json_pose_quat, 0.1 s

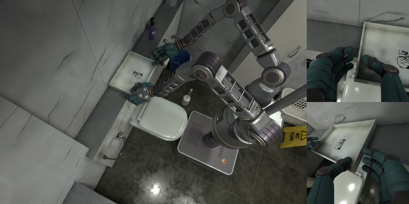R 850 -246 942, 63 55 -55, 42 -83 -36, 37, tips 0 -36 232, 37 29 235, 0 29 234, -37 29 235. L 881 138 946, 72 10 -69, 16 -99 3, 33, tips 0 32 232, 37 -29 234, 0 -29 235, -37 -30 234. Camera 515 681 2305, 12 -38 -92, -91 -42 5
{"right": {"position": [0.850, -0.246, 0.942], "rotation": [0.264, -0.871, -0.120, -0.396], "gripper": 0.037, "thumb": [0.000, -0.036, 0.232], "index": [0.037, 0.029, 0.235], "middle": [0.000, 0.029, 0.234], "ring": [-0.037, 0.029, 0.235]}, "left": {"position": [0.881, 0.138, 0.946], "rotation": [0.019, -0.916, -0.079, -0.393], "gripper": 0.033, "thumb": [0.000, 0.032, 0.232], "index": [0.037, -0.029, 0.234], "middle": [0.000, -0.029, 0.235], "ring": [-0.037, -0.030, 0.234]}}

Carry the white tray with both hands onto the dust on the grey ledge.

{"right": {"position": [0.841, -0.254, 0.955], "rotation": [0.263, -0.871, -0.121, -0.396], "gripper": 0.066, "thumb": [0.000, -0.056, 0.232], "index": [0.037, 0.044, 0.235], "middle": [0.000, 0.044, 0.235], "ring": [-0.037, 0.044, 0.235]}, "left": {"position": [0.873, 0.136, 0.958], "gripper": 0.053, "thumb": [0.000, 0.044, 0.232], "index": [0.037, -0.041, 0.234], "middle": [0.000, -0.041, 0.235], "ring": [-0.037, -0.041, 0.234]}}
